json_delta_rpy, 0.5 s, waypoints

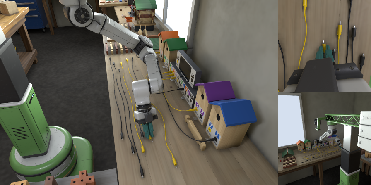R 582 -353 17, 10 -41 -91, -97 -22 0, 11. Base. Camera 422 -940 712, 15 79 -60, 98 -19 0

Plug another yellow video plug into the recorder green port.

{"arm": {"position": {"x": 11.4, "y": 32.1, "z": 73.4}, "rotation": {"roll": -0.1, "pitch": 0.0, "yaw": 8.7}, "grip": 0.00}, "base": {"forward": -0.1, "left": 0.0, "turn_left": 0.0}}
